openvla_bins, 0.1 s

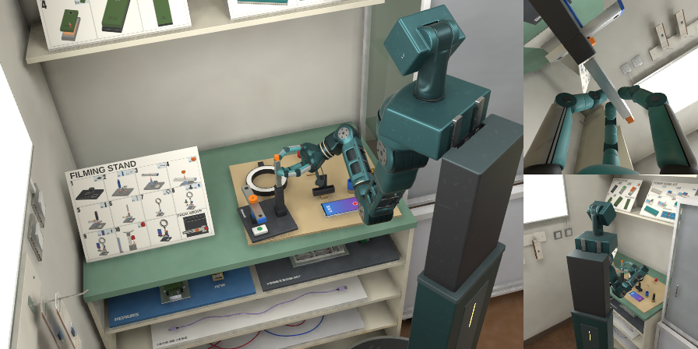R 54 -20 1845, -91 32 -26, 11 -40 -91, 16, tips 0 -14 150, 18 11 152, -11 7 149. Base. Camera 1375, -7 -77 -64

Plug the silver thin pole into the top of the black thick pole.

128 129 129 128 128 128 1 128 128 128 128 128 128 128 128 128 128 128 128
